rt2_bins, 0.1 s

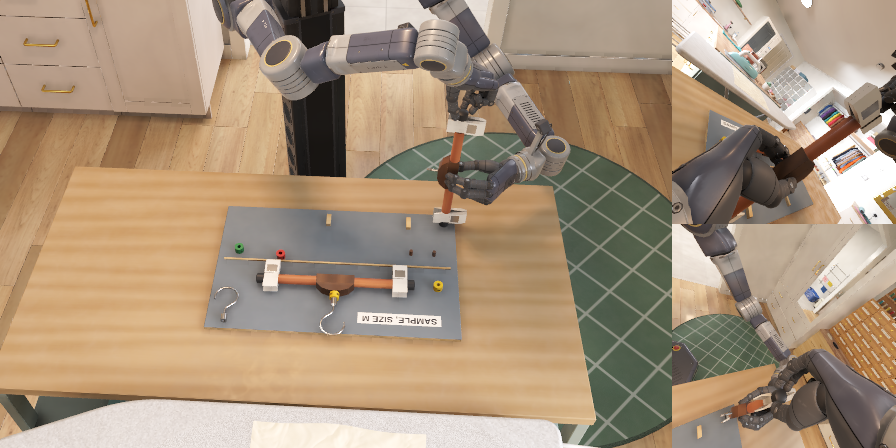R 520 81 347, 0 0 -100, -33 94 0, 19, tips 15 29 125, 24 61 125, 6 65 126, -10 40 66, -21 39 60. L 522 81 173, -51 -86 0, -86 51 -2, 16, tips 15 -30 124, 23 -62 125, 5 -61 125, -10 -43 55, -22 -42 50. Base. Camera 1444 -514 1266, -61 22 -76, 34 94 0

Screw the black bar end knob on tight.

0 128 128 128 128 128 128 253 129 132 127 128 126 128 128 126 127 128 128 126 128 128 126 128 128 128 128 128 128 251 128 128 128 128 128 128 128 128 128 128 128 128 128 128 128 128 128 128
